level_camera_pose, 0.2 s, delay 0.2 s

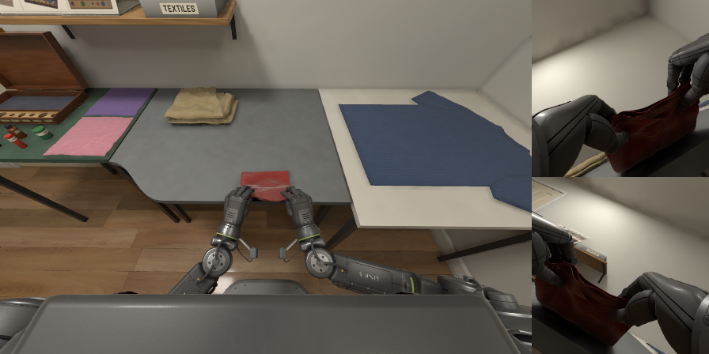R 59 468 272, -34 43 84, 1 -89 46, 0, tips 13 31 106, 21 42 106, 4 45 106, -10 37 102, -23 40 92. L -44 468 273, 35 44 83, -1 89 -46, 0, tips 13 -35 103, 16 -48 105, 4 -45 105, -11 -42 102, -23 -43 92. Base. Head 0 54. Camera 527, 0 81 58, 100 0 0
R515617318466543584501411546000t500500500i500500500m500500500r500500500l500500500 L489617318535544583499589454000t500500500i500500500m500500500r500500500l500500500 B500500500 E500500

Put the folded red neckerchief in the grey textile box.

R515605325467553578501417556000t502528488i495487494m501492496r500498499 L489604325535553577500583443000t502484493i500512495m500505498r500501499
